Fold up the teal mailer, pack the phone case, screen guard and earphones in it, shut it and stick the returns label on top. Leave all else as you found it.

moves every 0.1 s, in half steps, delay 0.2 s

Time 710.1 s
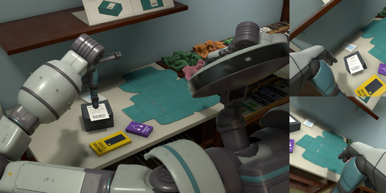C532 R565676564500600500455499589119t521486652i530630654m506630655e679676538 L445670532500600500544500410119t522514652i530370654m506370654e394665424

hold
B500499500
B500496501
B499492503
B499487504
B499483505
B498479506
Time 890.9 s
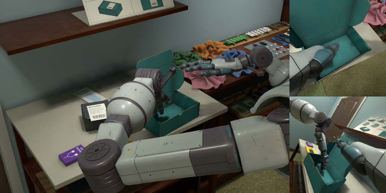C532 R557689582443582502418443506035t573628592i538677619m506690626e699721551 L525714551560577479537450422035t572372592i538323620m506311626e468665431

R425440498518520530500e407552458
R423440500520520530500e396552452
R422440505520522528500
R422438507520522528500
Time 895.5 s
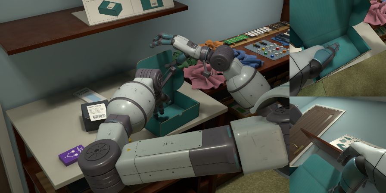C532 R512661595426554541447417514085t522505653i529612655m506609655e648728545 L526714551560577479537449422035t572372592i538323620m506310625e467665431

R486506516498502498500t500503500i500497500m500496500e496488515 Lm492506507
R486508516495500497500t500504500i500494500m500495500e489492510
R484508516495500497500m500496500e487492508 Lm492506506
R484510516497500496500t500504500i500494500m500495500
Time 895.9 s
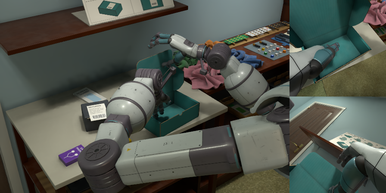C532 R510662598427556540446417516077t522509653i529608655m506605655e648726548 L526714551560577479537449422035t572372592i538323620m506310626e468665431

R484516518495500497500t500499500 Lm492505505
R486528518495500497500i500496500 Lm492505506
R488542514495500497500i501496500
R486548516500502500500t500511499i500494499m500496499 Lm492505505
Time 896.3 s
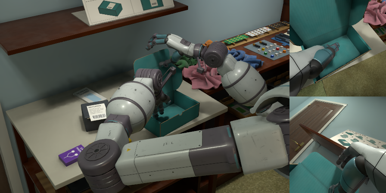C532 R508664601429559538444419518067t522513653i529602655m506599655e646724550 L526714551560577479537449422035t572372592i538323620m506311626e467665431

R479536525507500505500t501526497i500487498m500492498 Lm491506506
R478532527514500510500t502539493i500479496m500488497 Lm492505504
R481540523518500516500t502537492i500476496m500490497 Lm491504504
R486548516521500517500t501525494i500477497m500490499
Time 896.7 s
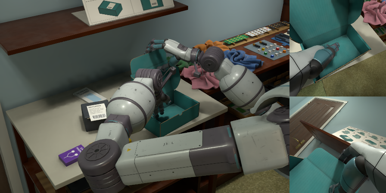C532 R505670604429558539444419518060t522517653i529599654m506595654e647726548 L526714551560577479537449422035t572372592i538323620m506310626e468665431

R493552507521500517500t500510498i500484498m500493500 Lm492506505
R501548496521498517500t500499501i500500501m500499501 Lm492505504
R512554482520498515500t500490503i500512502m500505500 Lm492505505
R519552475514502514500t500493503i500506501m500501500 Lm492507506
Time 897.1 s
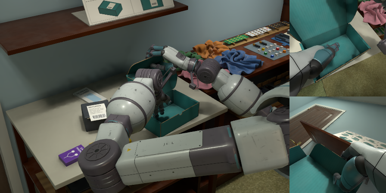C532 R503678607422542547455411506010t524550647i529579652m506582652e652730543 L526714551560577479537449422035t572372592i538323620m506309625e468665431

R518544469504508512500t500495502i500500499m500500499 Lm492507507
R509534466493516511500i501493499
R505532463485522510500t500496501e433556338 Lm492508508
R506528459481526509500t500494501i501495499m501496499e421544323
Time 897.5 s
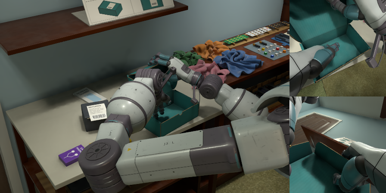C532 R508683602420530552465406501027t524545649i528595654m506590653e652740526 L526714551560577479537449422035t572372592i538323620m506310624e468665431

R510526458479526507500t500493501i501497499m501495498e419526321 Lm492508509
R517522463477522497500t500495500i501497499m501493497e442512359 Lm492509509
R524516466478512485500m500492497e482504428 Lm492509509
R525512474481504480500i500500499m500491497e510504483
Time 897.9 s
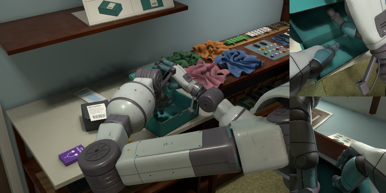C532 R510687593428532561474405519035t524538650i530592653m506595654e637746493 L526714551560577479537449422035t572372592i538323620m506310625e468666431

R518510487486502486500i499501500m500491497e515504504
R508502497491500491500t500499500e513502518
R502492502493498493500i500500501e511498535
R501472506490496489500t500498500i500501500m500499500e514492571 Lm492509509
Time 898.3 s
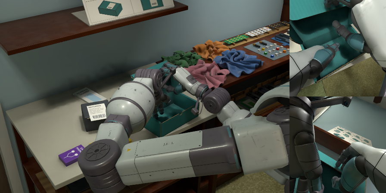C532 R516688588434546559465411531033t524537650i530592652m507588650e640746492 L526714551560577479537449422035t572372592i538323620m506310625e468666431

R503448510486494484500m500502501e515478623
R504432518483492482500i500499500e518462661
R505432524483492482500t500493502i500503501m500507503e518444673
R521442519488492484500t499493502i500501501e541436664
